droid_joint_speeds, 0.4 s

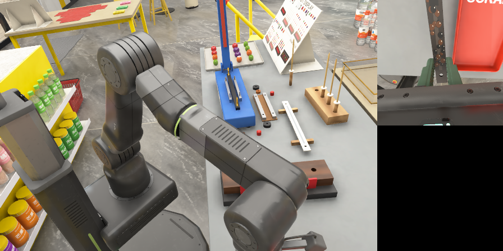R joints 90 42 61 0 77 -52, -8 -591 88, 0 1 -100, -62 -78 -1, 21. Torso joints 328. Base. Camera -206 -726 664, 50 63 -60, 70 -70 -15

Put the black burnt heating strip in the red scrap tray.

[0.24, 0.43, -0.65, -0.01, 0.21, 0.06, 1.00, 0.000, 0.000, 0.000, 0.000]
